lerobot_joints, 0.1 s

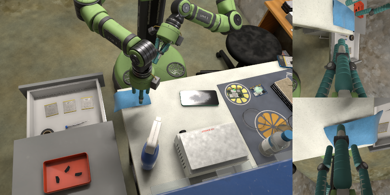R joints 94 36 -93 70 93 -90 17, 579 -239 319, 0 1 -100, 28 -96 0, 46. L joints 54 9 -69 119 22 -79 135, 453 -152 345, 59 -58 -57, 40 -40 82, 2. Torso joints 561. Camera 1010 -369 1051, -48 17 -86, 25 97 5
{"right_j1.pos": 93.6, "right_j2.pos": 36.3, "right_j3.pos": -92.6, "right_j4.pos": 69.6, "right_j5.pos": 93.1, "right_j6.pos": -90.4, "right_j7.pos": 16.9, "right_grip.pos": 45, "left_j1.pos": 54.5, "left_j2.pos": 9.4, "left_j3.pos": -69.1, "left_j4.pos": 118.9, "left_j5.pos": 21.8, "left_j6.pos": -78.5, "left_j7.pos": 135.3, "left_grip.pos": 2, "t1.pos": 560.7}

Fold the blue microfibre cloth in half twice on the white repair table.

{"right_j1.pos": 93.6, "right_j2.pos": 36.4, "right_j3.pos": -92.0, "right_j4.pos": 63.7, "right_j5.pos": 92.2, "right_j6.pos": -90.7, "right_j7.pos": 0.9, "right_grip.pos": 46, "left_j1.pos": 54.5, "left_j2.pos": 9.4, "left_j3.pos": -69.1, "left_j4.pos": 118.9, "left_j5.pos": 21.8, "left_j6.pos": -78.5, "left_j7.pos": 135.3, "left_grip.pos": 0, "t1.pos": 560.7}
